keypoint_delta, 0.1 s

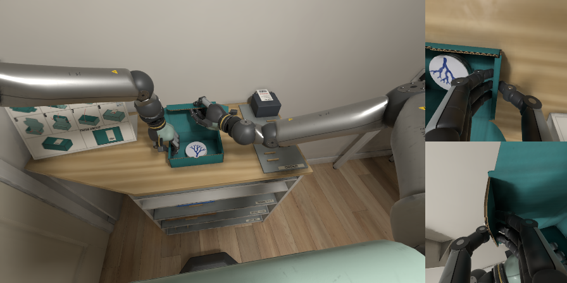R -60 411 514, -67 18 72, 1 97 -23, 0, tips 0 -10 144, 23 6 146, 0 5 146, -23 4 145. L -176 551 422, 8 100 5, -99 8 -13, 4, tips 0 11 144, 23 -11 146, 0 -11 146, -23 -11 147. Base. Head -8 50. Camera 609, 0 77 64, 100 0 0

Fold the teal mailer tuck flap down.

R503542510502468502501469508t500523487i500491496m500487494r500491496 L499503500504499499495500498t500477487i500514494m500514494r500515494 B500500500 E500500
